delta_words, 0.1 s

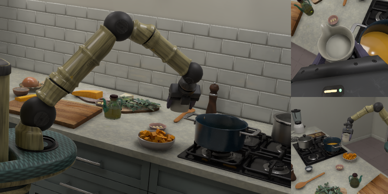R 178 502 1826, -8 73 68, 99 -1 12, 77. Camera 1595, 2 25 97, 100 -9 0

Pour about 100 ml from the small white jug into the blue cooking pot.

R right 51 up 3 near 21 tipnear 3 cw 3 tipright 2 close 10
